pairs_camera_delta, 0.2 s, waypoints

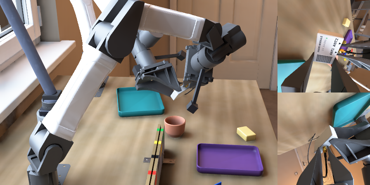R 144 -22 1156, -21 18 96, -97 -18 -18, 18. L 110 -3 1180, 40 86 -31, 22 -42 -88, 44. Camera 538, -3 -92 -40

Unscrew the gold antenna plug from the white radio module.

R: position x=+0 y=+3 z=-2 rotation rx=-6.1 ry=+9.6 rz=+19.2 | L: position x=+0 y=+0 z=+0 rotation rx=+0.0 ry=-0.5 rz=-0.3 grip=-9
